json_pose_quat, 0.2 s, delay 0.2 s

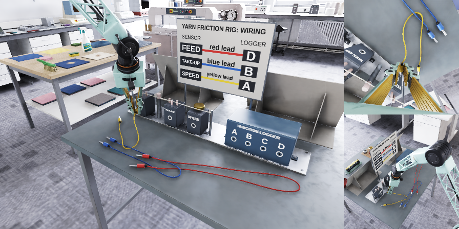R 812 -7 101, 24 20 -95, -62 79 1, 14. Camera 149 -687 582, 71 51 -48, 57 -82 -2
{"arm": {"position": [0.812, -0.007, 0.101], "rotation": [0.149, -0.321, 0.934, 0.054], "gripper": 0.014}}

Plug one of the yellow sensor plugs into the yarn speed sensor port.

{"arm": {"position": [0.798, -0.101, 0.102], "rotation": [0.148, -0.212, 0.965, 0.033], "gripper": 0.000}}
